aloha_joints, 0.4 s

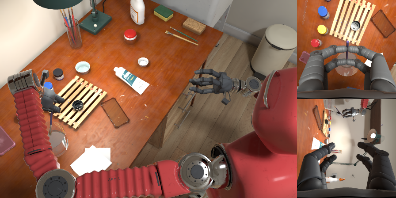R joints 42 36 -56 115 126 -16 -86, 470 71 175, 23 96 14, -20 -9 97, 56, tips 19 -36 147, 18 36 147, -18 35 147, -18 -36 147. L joints 116 91 -97 84 97 -86 59, 459 639 180, 27 -11 -96, -42 -91 -1, 0, tips 19 9 131, 18 -7 131, -18 -6 130, -18 6 130. Torso joints 324. Camera -187 454 1122, 53 -16 -83, -22 -97 4
[2.032, 1.588, -1.700, 1.471, 1.691, -1.503, 1.021, 0.00, 0.019, 0.009, 0.131, 0.018, -0.007, 0.131, -0.018, -0.006, 0.130, -0.018, 0.006, 0.130, 0.725, 0.623, -0.976, 2.003, 2.204, -0.281, -1.493, 0.44, 0.019, -0.036, 0.147, 0.018, 0.036, 0.147, -0.018, 0.035, 0.147, -0.018, -0.036, 0.147, 0.324]

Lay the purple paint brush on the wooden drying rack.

[2.033, 1.452, -1.655, 1.529, 1.556, -1.583, 0.915, 0.00, 0.019, 0.006, 0.129, 0.018, -0.002, 0.128, -0.018, -0.002, 0.128, -0.018, 0.001, 0.128, 0.725, 0.623, -0.976, 2.003, 2.204, -0.281, -1.492, 0.45, 0.019, -0.036, 0.147, 0.018, 0.036, 0.147, -0.018, 0.036, 0.147, -0.018, -0.036, 0.147, 0.324]
